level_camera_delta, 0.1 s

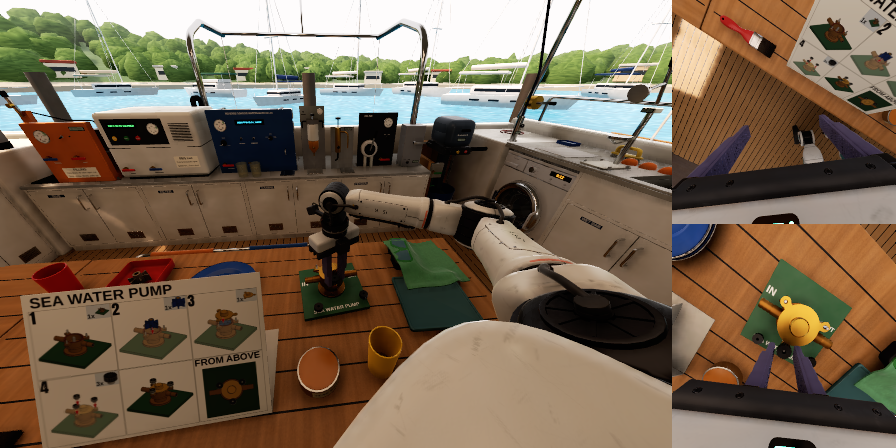R -4 486 465, 0 100 0, 81 0 59, 34. L -468 285 0, 0 100 0, 69 0 72, 128. Base. Head -46 33. Camera 594, 0 54 84, 100 0 0

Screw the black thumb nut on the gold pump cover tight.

R500500500500500499466 L500500500
